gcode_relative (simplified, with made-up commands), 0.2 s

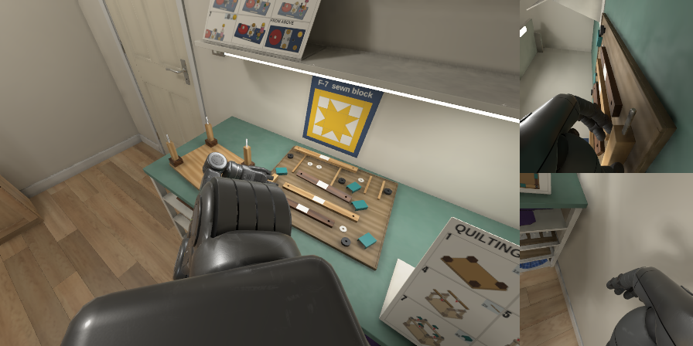R 277 -377 204, -25 4 -97, 95 -16 -26, 96, tips 15 -12 123, 21 106 124, 4 106 125, -13 107 122, -28 104 102. L 139 615 28, 60 39 -69, -68 71 -19, 36, tips 15 -21 124, 23 -72 125, 6 -72 126, -10 -40 66, -21 -39 59. Base. Head 79 44. Camera 5 81 621, 14 71 -69, 98 -19 0

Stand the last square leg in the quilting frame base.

T2 G91 G1 X0.0 Y0.0 Z0.0 A0.0 B0.0 C0.0 S26.4
T2 M100 (thumb) -0.1 -6.2 0.0
T2 M100 (index) 0.0 5.5 0.2
T2 M100 (middle) 0.0 5.9 0.0
